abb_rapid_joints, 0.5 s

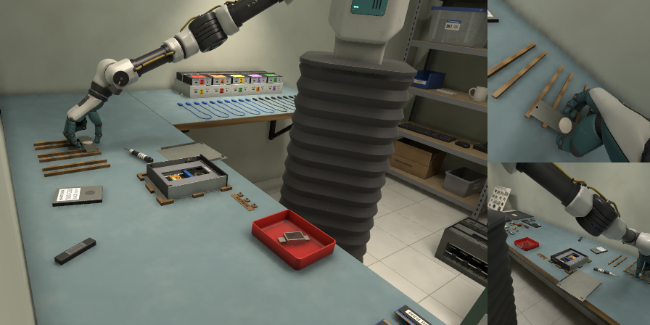R joints 1 55 44 63 -34 0, 274 -745 820, -6 6 -100, 76 -64 -8, 40, tips 15 19 125, 24 74 126, 6 74 125, -10 40 66, -22 39 59. Torso joints 456. Base. Camera 1118 -48 1226, -89 -21 -40, -27 96 9
MoveAbsJ [1.3,55.0,44.0,62.9,-34.2,0.2], vmax, fine, tool0;
g_MoveTo 39.8;
Set_thumb [15.0,19.2,124.5];
Set_index [23.7,74.0,125.6];
Set_middle [6.3,74.1,125.3];
Set_ring [-9.7,40.0,65.7];
Set_little [-21.6,39.4,59.2];
Set_torso [456.4];
Set_base [0.0,0.0,0.0];

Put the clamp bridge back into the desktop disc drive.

MoveAbsJ [1.5,54.8,43.7,62.6,-34.0,0.1], vmax, fine, tool0;
g_MoveTo 39.9;
Set_thumb [15.0,19.1,124.5];
Set_middle [6.2,74.0,125.3];
Set_ring [-9.8,39.9,65.7];
Set_little [-21.6,39.5,59.0];
Set_base [0.1,0.0,0.0];
